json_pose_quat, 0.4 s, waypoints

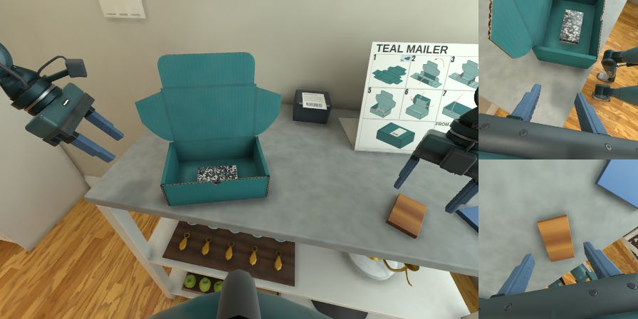R 384 -382 68, -15 13 -98, -68 -73 0, 80. L 461 269 135, 14 -48 -87, -99 -10 -10, 56. Base. Head 0 42. Camera 113 0 407, 74 0 -67, 0 -100 0
{"right": {"position": [0.384, -0.382, 0.068], "rotation": [0.034, -0.926, 0.365, 0.092], "gripper": 0.080}, "left": {"position": [0.461, 0.269, 0.135], "rotation": [0.135, 0.708, -0.657, 0.222], "gripper": 0.056}, "base": [0.000, 0.000, 0.000], "head": [-0.002, 0.733]}

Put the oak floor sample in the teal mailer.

{"right": {"position": [0.377, -0.374, 0.013], "rotation": [0.033, -0.926, 0.365, 0.092]}, "head": [-0.004, 0.732]}
